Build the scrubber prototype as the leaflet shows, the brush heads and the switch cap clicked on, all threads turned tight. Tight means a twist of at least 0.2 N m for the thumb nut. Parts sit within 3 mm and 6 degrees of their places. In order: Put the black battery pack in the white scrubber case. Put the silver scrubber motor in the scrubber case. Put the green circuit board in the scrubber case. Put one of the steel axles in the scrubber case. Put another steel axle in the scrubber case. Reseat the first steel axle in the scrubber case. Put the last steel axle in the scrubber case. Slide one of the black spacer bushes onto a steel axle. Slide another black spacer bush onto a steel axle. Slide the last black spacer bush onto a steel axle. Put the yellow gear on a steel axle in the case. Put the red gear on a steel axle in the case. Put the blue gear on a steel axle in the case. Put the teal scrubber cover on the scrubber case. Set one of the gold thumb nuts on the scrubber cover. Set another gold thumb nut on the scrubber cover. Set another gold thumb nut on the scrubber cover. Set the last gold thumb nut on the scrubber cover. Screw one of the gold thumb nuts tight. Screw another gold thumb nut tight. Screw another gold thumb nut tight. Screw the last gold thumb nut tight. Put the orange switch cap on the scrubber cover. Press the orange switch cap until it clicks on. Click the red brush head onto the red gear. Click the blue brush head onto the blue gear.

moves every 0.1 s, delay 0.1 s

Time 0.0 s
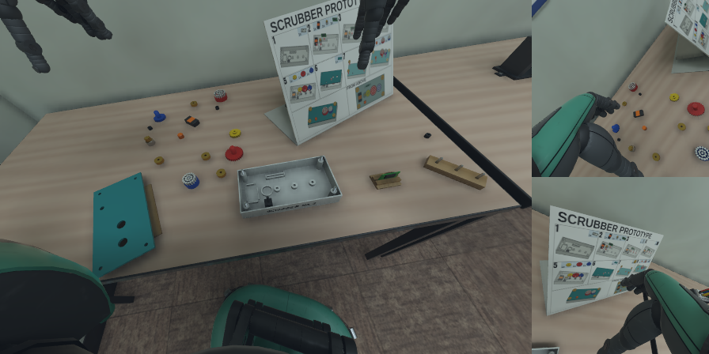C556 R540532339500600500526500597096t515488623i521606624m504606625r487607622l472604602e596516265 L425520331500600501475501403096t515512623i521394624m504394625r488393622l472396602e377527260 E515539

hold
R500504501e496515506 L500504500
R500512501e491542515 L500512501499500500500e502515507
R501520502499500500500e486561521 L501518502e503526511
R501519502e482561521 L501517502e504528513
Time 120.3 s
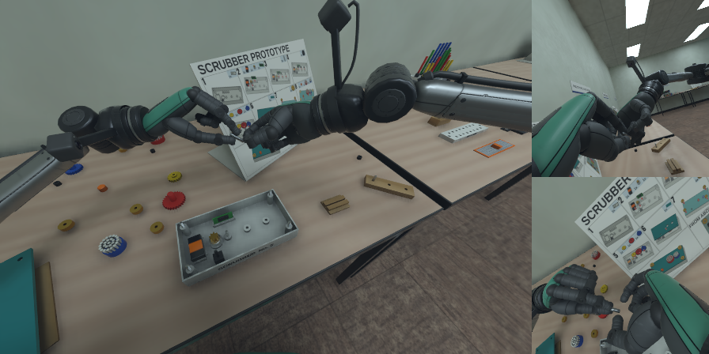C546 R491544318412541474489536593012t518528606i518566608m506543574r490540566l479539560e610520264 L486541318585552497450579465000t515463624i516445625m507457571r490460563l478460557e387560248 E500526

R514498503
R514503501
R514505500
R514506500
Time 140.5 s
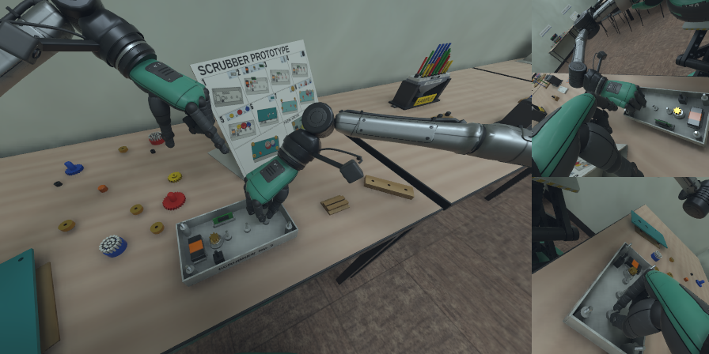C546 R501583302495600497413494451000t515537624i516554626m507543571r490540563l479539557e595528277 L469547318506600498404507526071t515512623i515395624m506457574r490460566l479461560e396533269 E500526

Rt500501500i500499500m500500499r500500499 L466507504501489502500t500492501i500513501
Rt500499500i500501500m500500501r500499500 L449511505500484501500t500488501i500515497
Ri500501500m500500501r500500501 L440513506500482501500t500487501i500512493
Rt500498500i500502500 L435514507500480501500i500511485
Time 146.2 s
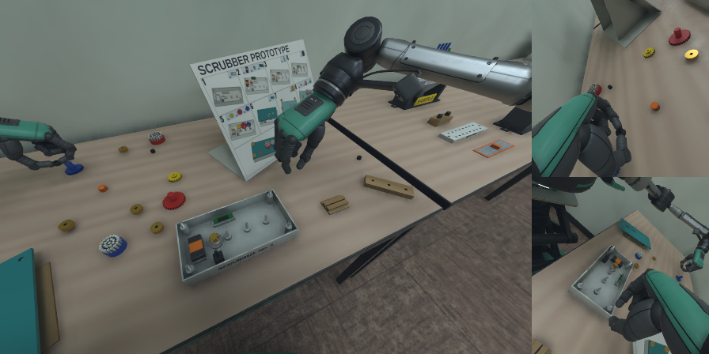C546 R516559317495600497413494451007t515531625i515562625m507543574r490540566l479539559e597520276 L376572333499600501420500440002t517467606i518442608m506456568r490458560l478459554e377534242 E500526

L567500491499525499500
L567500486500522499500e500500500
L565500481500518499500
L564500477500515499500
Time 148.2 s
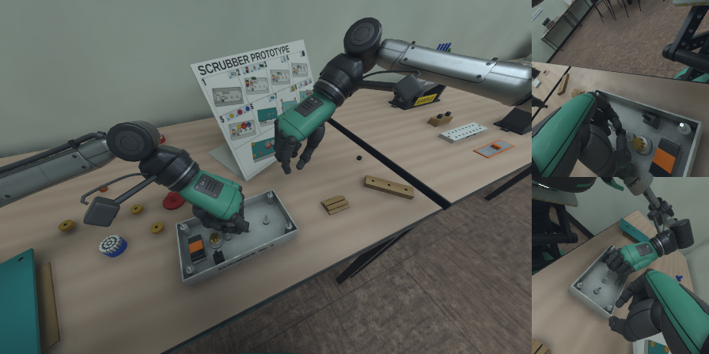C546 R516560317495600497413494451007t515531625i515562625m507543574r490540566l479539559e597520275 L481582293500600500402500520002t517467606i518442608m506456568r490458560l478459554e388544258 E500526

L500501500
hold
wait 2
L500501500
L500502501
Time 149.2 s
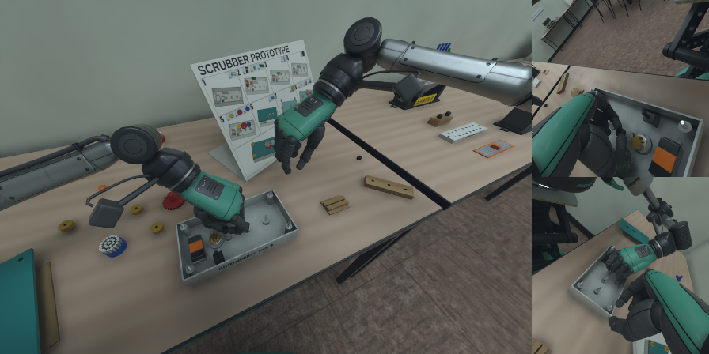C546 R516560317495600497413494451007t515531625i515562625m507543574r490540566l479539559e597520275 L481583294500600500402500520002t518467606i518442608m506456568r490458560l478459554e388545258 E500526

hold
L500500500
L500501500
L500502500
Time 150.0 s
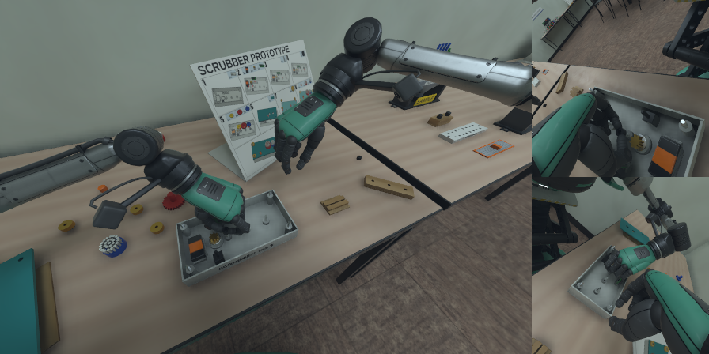C546 R516560317495600497413494451007t515531625i515562625m507543574r490540566l479539559e597520276 L482584294500600500402500520003t518467606i518442608m506456568r490458560l478459554e388545258 E500526

L500508499
L500507499
L500503500
L500501500
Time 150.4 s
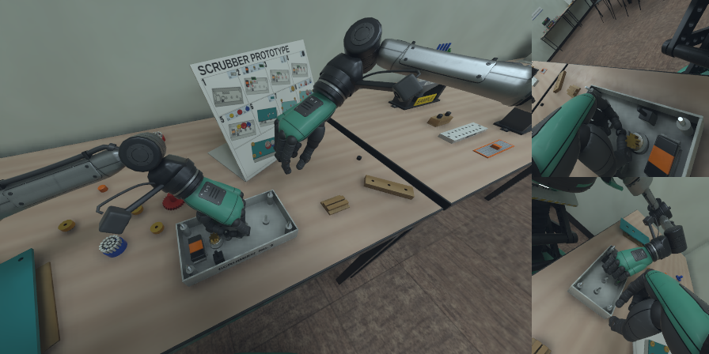C546 R516560317495600497413494451007t515531625i515562625m507543574r490540566l479539559e597520275 L482587294500600500402500520003t518467606i518442608m506456568r490458560l478459554e388546258 E500526

L500500500
hold
Lt499499500
hold
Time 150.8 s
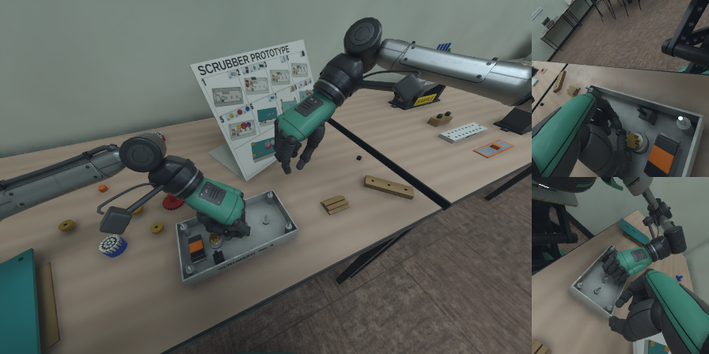C546 R516560317495600497413494451007t515531625i515562625m507543574r490540566l479539559e597520276 L481587294500600500402500520003t518467606i518442608m506456568r490458560l478459554e388546258 E500526

Rt500496501i499506502
Rt500483502i499521502
Rt500468501i499534500
Rt500464498i500535497
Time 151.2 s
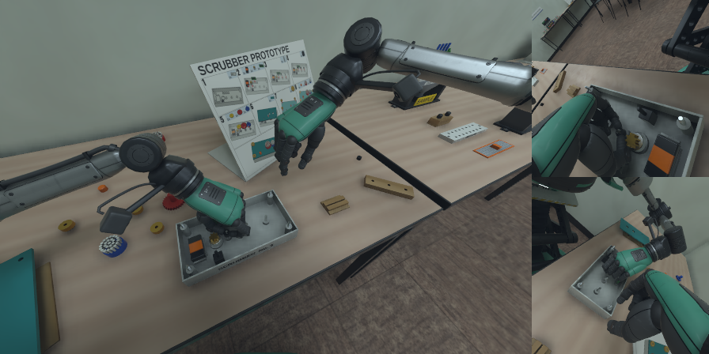C546 R516560317495600497413494451025t515520627i514576628m507543574r490540566l479539559e597520276 L481587294500600500402500520003t517467607i518442608m506456568r490458560l478459554e388546258 E500526

Rt500474496i501522496
hold
hold
hold
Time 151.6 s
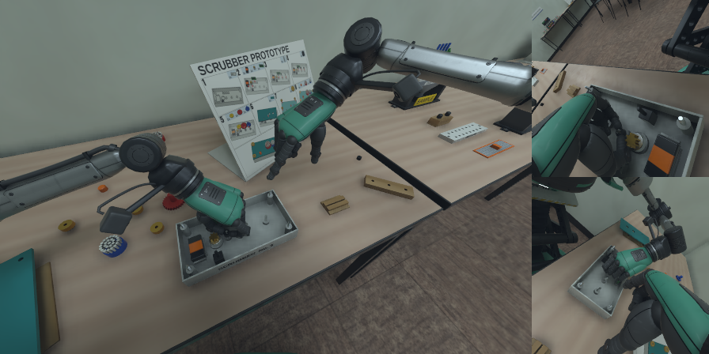C546 R516560317495600497413494451070t514489623i515604624m507543574r490540566l479539559e597520276 L481587294500600500402500520003t517467607i518442608m506456568r490458560l478459554e388546258 E500526

Rt501499500
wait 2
R512502508500506499500t500504501i500496501 Li500502499
R525505517500512499500t500510501i500490501 Lt500499500i500501500
R538508526501518499500t500513501i500488501 Lt500501500i500499500
R545509531501523499500t500512500i500491498e520502485 Lt500502500i500498500
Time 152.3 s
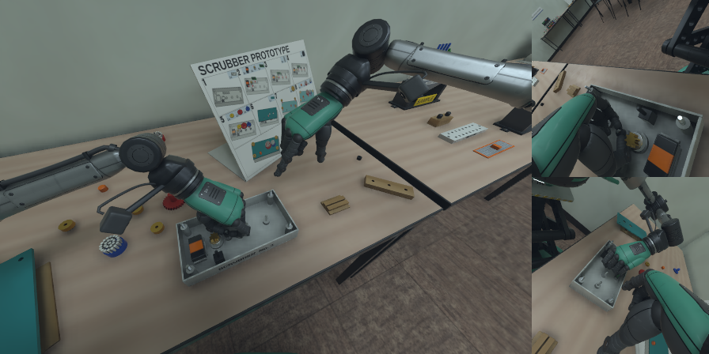C546 R521561321495600497409495459065t515491624i515598626m507543574r490540566l479539559e600521274 L482587294500600500402500520003t517467607i518442608m506456568r490458560l478459554e388546258 E500526

R548510534500525498500i500491490e517500486 L500499500t500503500i500498500
R549509534500525498500t500503498i501489483e514501488 L500497500t500503500i500497500
R549509534501524498500t500500497i501490485e512503489 L499485500i499496500m500500502r500500502l500500501
R549510534501524498500t500505493i501491492e509502491 L497472501i499496500m500500504r500502503l500500502
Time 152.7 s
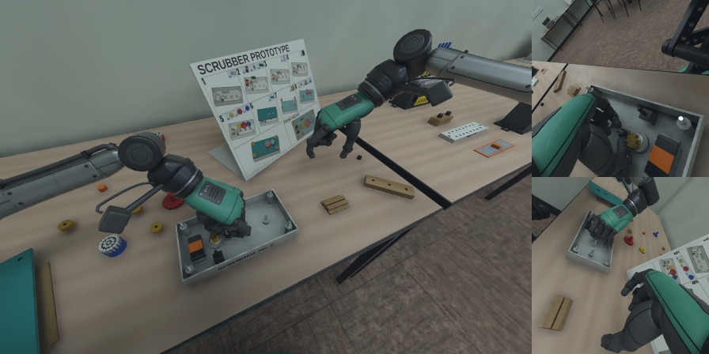C546 R541564334497600499400497492044t515504625i516582616m507543574r490540566l479539559e607521268 L481587294500600500402500520007t517470607i518439608m506456568r490458560l478459554e388546258 E500526

R549510535500525498500t500511485i500497498 L488461506m500500505r500502503
R549510535500525498500t500511484i500496499 L476458512m500501503r500501503l500500502
R547516533500524498500t500509489i500498500 L464464518m500500502
R543523530500521498500t499498502i500497499 L456472522r500500502e490486489
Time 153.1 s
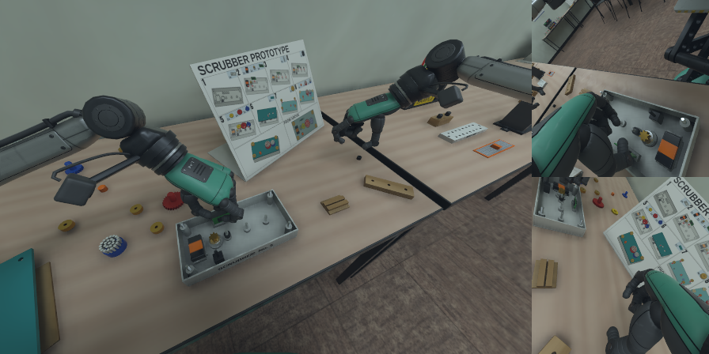C546 R562569349499600499404499528029t516515611i516574608m507543574r490540566l479539559e609523266 L476572297500600500402500520010t517471607i517435608m506457573r490460564l478459557e386541257 E500526

R532531523500516499500t500499501m500500499r500500498l500500499 L454478523l501500501e492488490
R519535514501510499500t501503498i500501500m500500501r501500500l501500500 L457481522m500500501e495491493
R508529507501505499500t501503496i500501500m500500499r500500499l500500499 L466485517l500501501
R502520502t500501498m500500498r500500499l500500499 L476490511l500501501
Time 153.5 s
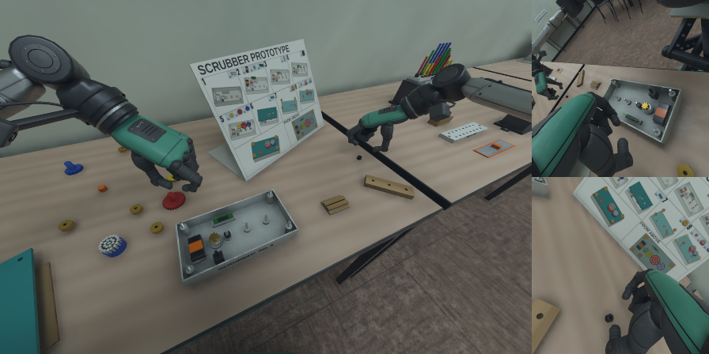C546 R576581359500600499413500550026t516517609i517572607m507543574r490540565l479539559e608528267 L458562306500600500402500520010t517471607i517435608m506457574r490460566l479460558e383537253 E500526

R500512501t500500499m499500500r500500501l500500501 L487495506
R500507500t500502500i500499500m499500500r500500499l501500500
R500503500m500500499l500500499
Rt500501500i500499500r500501498
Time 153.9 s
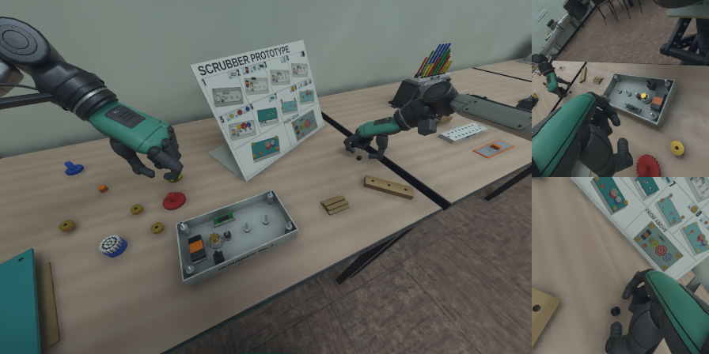C546 R577587360500600500414501551024t516519606i517572607m506543573r490540565l479539559e607530268 L451560309500600500402500520010t517471607i517435608m506457574r490460566l478461559e383536252 E500526

Ri500499500m500500498r500501498l500500498
Rt500501500i500501501m500500502r500500502l500500502
Rm500500503r500500502l500500502
hold
R500500500t500503500i500497500r500500501
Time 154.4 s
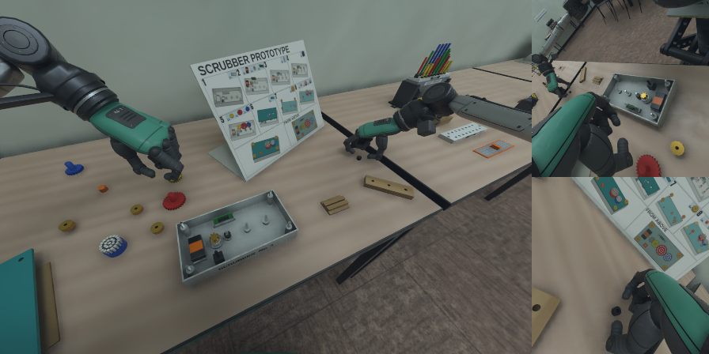C546 R577588360500600500414500551022t516521606i517572608m506543573r490541565l478539559e607530268 L451560309500600500402500520010t517471607i517435608m506457574r490460566l478461559e383536253 E500526

R500504500t501505500i501495500l501500500
R500508500i501495500
R501510501i500497500
R501508501t500502500
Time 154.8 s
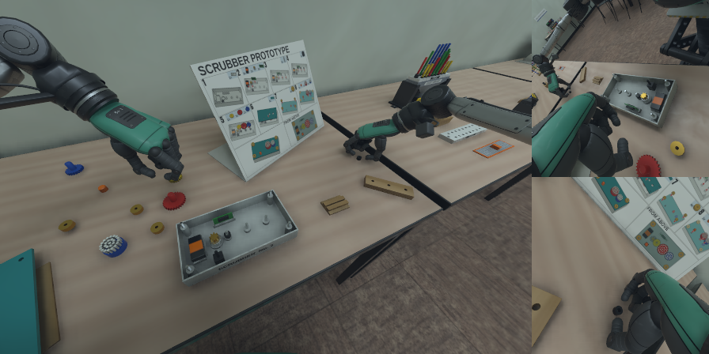C546 R577589360500600500414500551016t517525607i518568608m506543574r490541566l479539559e607531268 L452560309500600500402500520010t517471607i517435608m506457574r490460566l478461559e383536253 E500526

R500505500t500498499i500498499
Rt500501499i501496499m500500498r500500498l500500499
R500503499500500500500t500504498i501494498m500500497r500500497l500500497
Rm500500497r500500497l501500497
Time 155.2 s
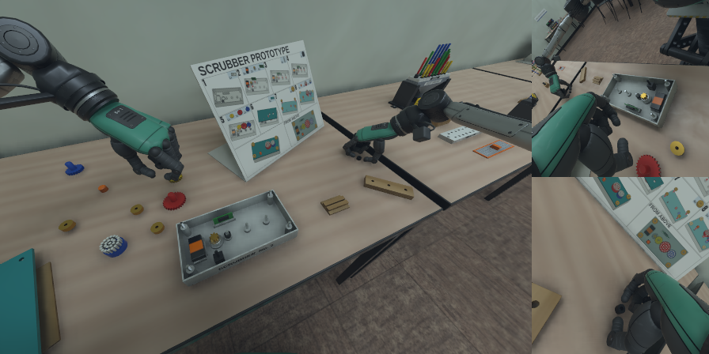C546 R577591361500600500414500551014t517526606i518565607m506543574r490541566l479539559e607532269 L452560309500600500402500520010t517471607i517435608m506457574r490460566l478461559e383536253 E500526

Rt500504500i500498500m500500497r500500497
Rt501501501i500501501m500500497r500500497l501501498 L500499500
Rt500499501i499503502m500500497r500500497l500500498
Rm500500497r500501498l500501498
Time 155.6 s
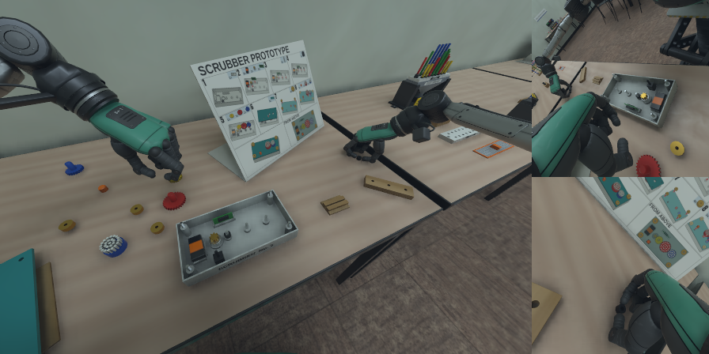C546 R577592361500600500414500551007t517531605i518561606m506543569r490540562l479539556e607532268 L451560309500600500402500520010t517471607i517435608m506457574r490460566l478461559e383536253 E500526

R500503499m500501499
Ri499503501m500500501r500501501l500500501
Rt500498501m500500502
Rm500500503r499500502l500499502
Ri499503502r500499502l500500502
Rt500499501i500498501m500500502r500499502
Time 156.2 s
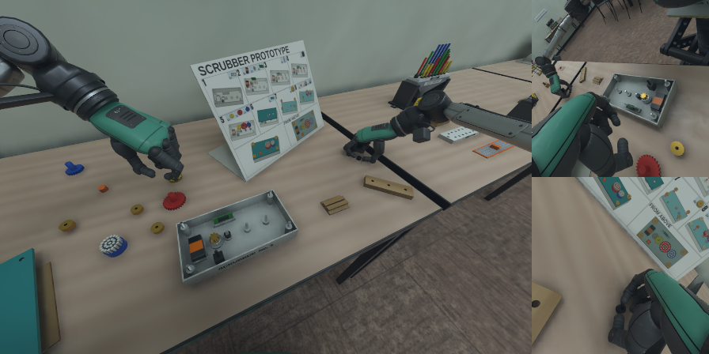C546 R577592361500600500414500551009t517530605i518563606m506544570r490541562l479540556e607533268 L451560309500600500402500520010t517471607i517435608m506457574r490460566l478461559e383536253 E500526

R500502500t500500501i500497501
R500500501m500500499r500500499l500500499
Rm500500498
Rt500501500i500498500r500501498
Rl501500499
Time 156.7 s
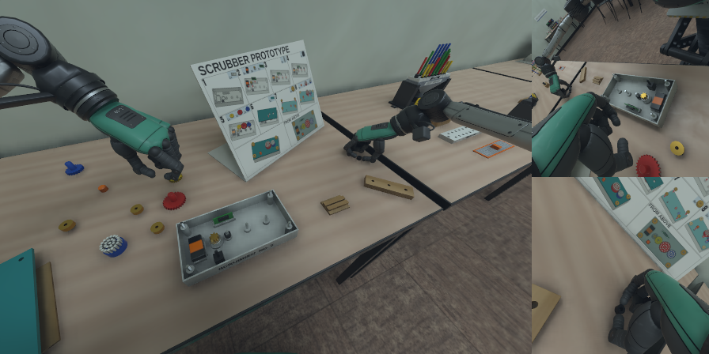C546 R577591361500600500414500551007t517530606i518560607m506544569r490541562l478540556e607532269 L451560309500600500402500520010t517471607i517435608m506457574r490460566l478461559e383536253 E500526

Ri500498500
Rt500501500
Rt501501500
hold
Rt500501500i500498501m500500499
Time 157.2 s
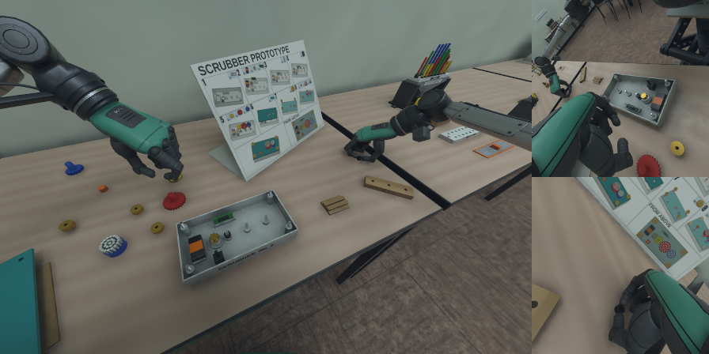C546 R577591361500600500414500551005t517531606i518559606m506543569r490541561l479540555e607532269 L451560309500600500402500520010t517471607i517435608m506457574r490460566l478461559e383536253 E500526

R500498500t500501500e500495500
R500484499i500498500
R497467497500498500500t500502499i500498499
R485454489500492500500i500497499
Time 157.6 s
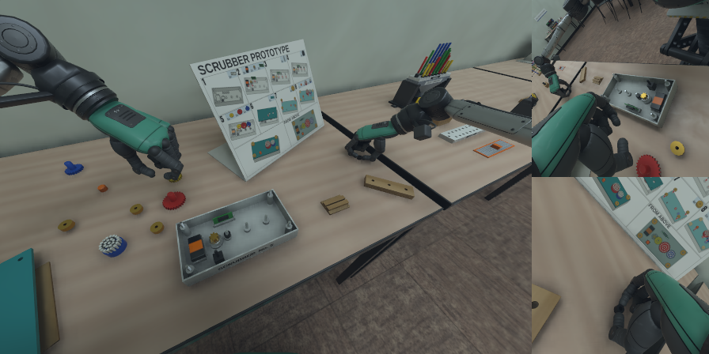C546 R577589360500600500414500551004t518532606i518558608m506543568r490541561l479540555e607530268 L451559309500600500402500520010t517471607i517435608m506457574r490460566l478461559e383536253 E500526

R471455479500484500500
R458469469500476500500t500501500e502487497
R449486463500471500500e499492500
R445497460499469501500e496498504
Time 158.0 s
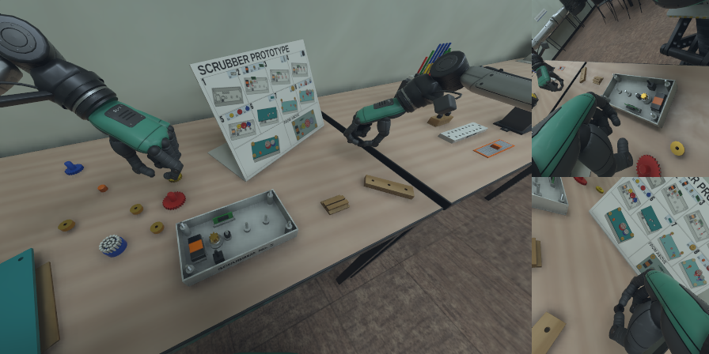C546 R566572353500600501405500532003t518533606i518558608m506543568r490541561l479540555e609524267 L451559309500600500402500520010t517471607i517435608m506457574r490460566l478461559e383536253 E500526

R444499460499469501500e493500506
R444501459499469501500e488501512
R444499459500469501500e485499513
R444500459500469501500e481500516
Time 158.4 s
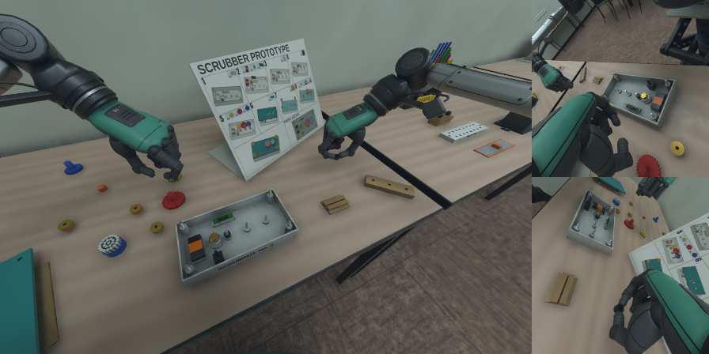C546 R543572336500600500401500488003t518533606i518558608m506543568r490541561l479540555e606523269 L451559309500600500402500520010t517471607i517435608m506457574r490460566l478461559e383536253 E500526

R444499460500469500500e476500519
R444500459499469500500e471500521
R444499460499469501500e466499521
R445499460499469501500e462499520
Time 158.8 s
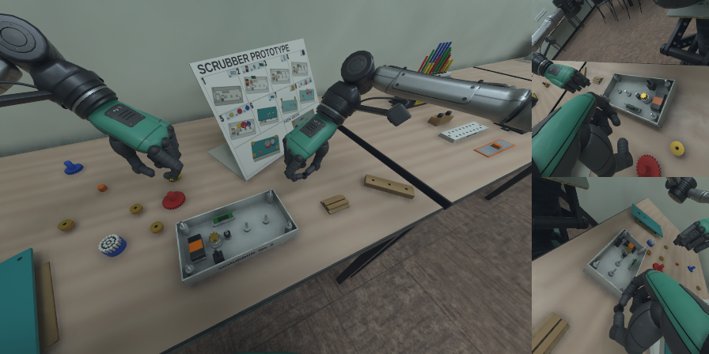C546 R519572319501600500416501446003t518533606i518558608m506543568r490541561l479540555e596523276 L451559309500600500402500520010t517471607i517435608m506457574r490460566l478461559e383536253 E500526

R446501460500470500500e456501520
R452509464500473500500e457505517
R460517471500478501500e462508513
R475522482499487501500e474510508
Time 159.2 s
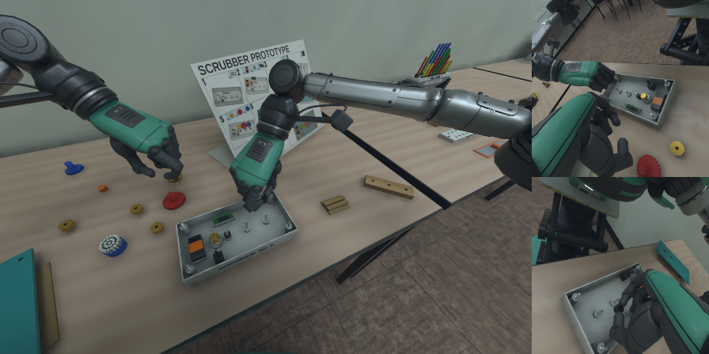C546 R497573303501600500447501416003t518533606i518558608m506543568r490541561l479540555e579523285 L452559309500600500402500520010t517471607i517435608m506457574r490460566l478461559e383536253 E500526

R489520491499494500500
R498514498
R500509499
R500504500
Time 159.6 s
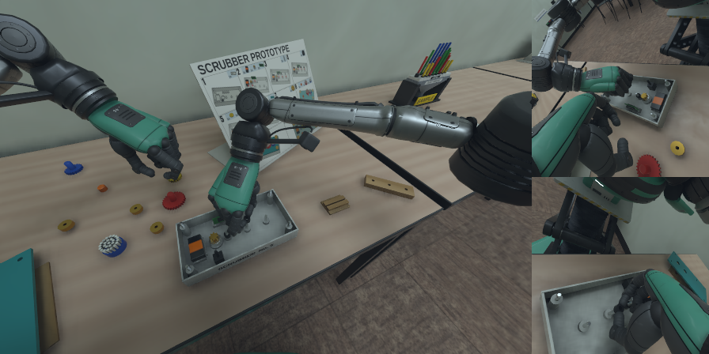C546 R490581298501600499458500409003t518533606i518558608m506543568r490541561l479540555e571527287 L451559309500600500402500520010t517471607i517435608m506457574r490460566l478461559e383536253 E500526

hold
R501500500
hold
hold
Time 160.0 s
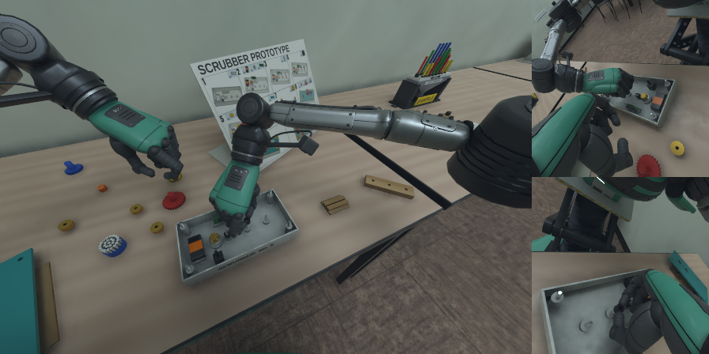C546 R490582298501600500458500409003t518533606i518558608m506543568r490541561l479540555e572528287 L451559309500600500402500520010t517471607i517435608m506457574r490460566l478461559e383536253 E500526

hold
R498500500
R497501500
R498501499
hold
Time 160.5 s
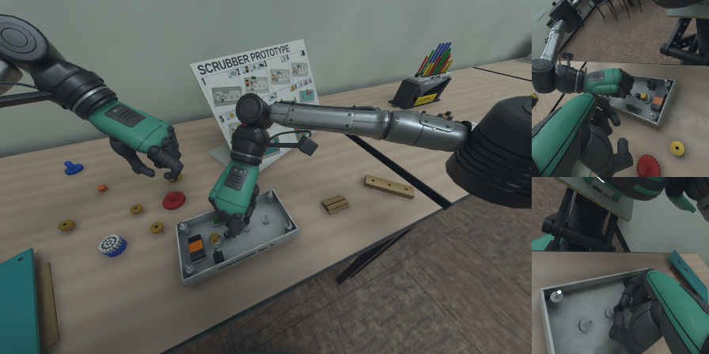C546 R490583298501600500458500409003t518533606i518558608m506543568r490541561l479540555e571528287 L451559309500600500402500520010t517471607i517435608m506457574r490460566l478461559e383536253 E500526

hold
R500500500
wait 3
R500501500
hold
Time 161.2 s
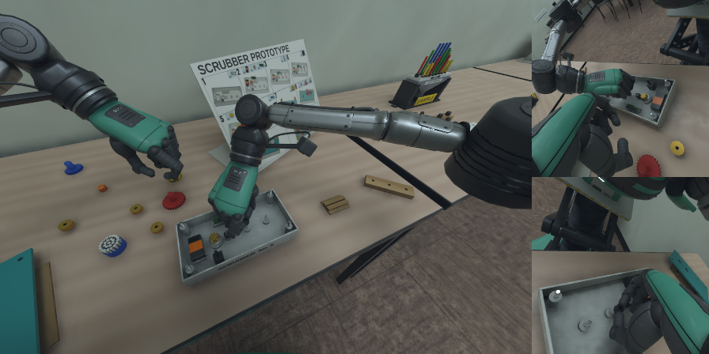C546 R489583298500600500458500409003t518533606i518558608m506543568r490541561l479540555e571528287 L451559309500600500402500520010t517471607i517435608m506457574r490460566l478461559e383536253 E500526

R500502499
R500502499
R500503500
R500504500
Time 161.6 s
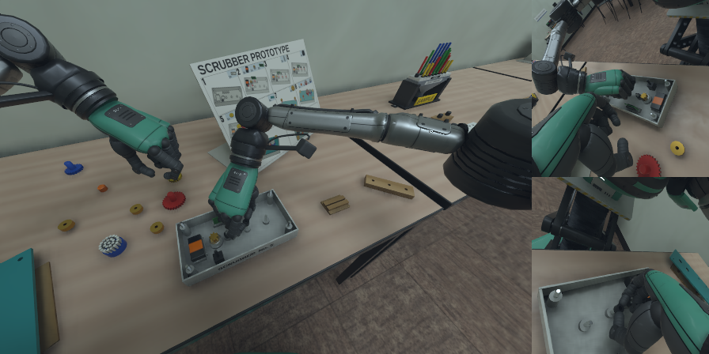C546 R489584298501600500458500409003t518533606i518558608m506543568r490541561l479540555e571529287 L451559309500600500402500520010t517471607i517435608m506457574r490460566l478461559e383536253 E500526

R500506500
R500507500
R500507500
R500505499
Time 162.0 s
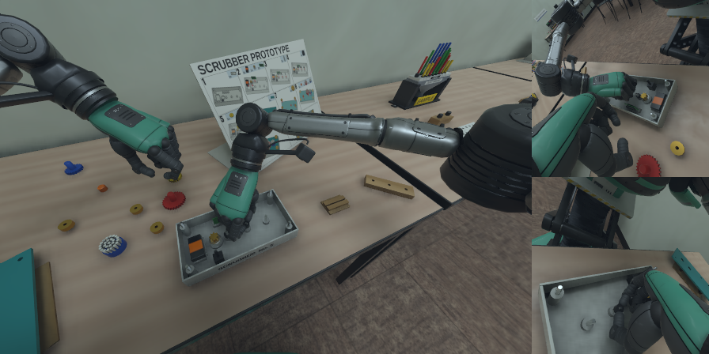C546 R489587298501600499458500409003t518533606i518558608m506543568r490541561l479540555e571530287 L451559309500600500402500520010t517471607i517435608m506457574r490460566l478461559e383536253 E500526

R500503499
hold
hold
hold
Ri500498499 L495501506500492500500t500505500i500495500
